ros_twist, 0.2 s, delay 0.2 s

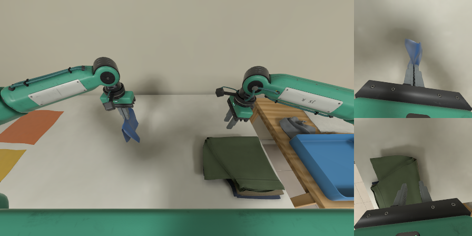R 489 -224 201, 0 11 -99, 100 0 0, 31. L 514 223 216, 0 0 -100, 2 100 0, 2. Base. Head 0 48. Camera 134 0 629, 67 0 -74, 0 -100 0

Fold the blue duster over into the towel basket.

right_twist: {linear: {x: 0.000, y: 0.000, z: 0.000}, angular: {x: 0.00, y: 0.00, z: 0.00}}
right_gripper: {position: 0.031}
left_twist: {linear: {x: -0.074, y: 0.114, z: 0.034}, angular: {x: 0.00, y: 0.00, z: 0.00}}
left_gripper: {position: 0.000}
cmd_vel: {linear: {x: 0.000, y: 0.000}, angular: {z: 0.00}}
head: {pan: 0.00, tilt: 0.00}
